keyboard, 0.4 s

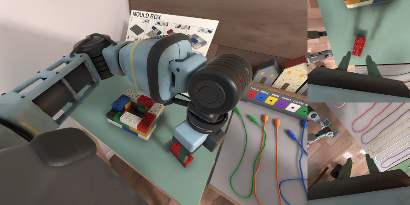R 468 220 -136, 1 100 -1, 87 0 49, 41. L 94 320 160, -1 100 0, 78 1 63, 45. Base. Head 38 43. Camera 375, 0 69 73, 100 0 0

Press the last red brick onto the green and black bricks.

L> d1 f8 e1
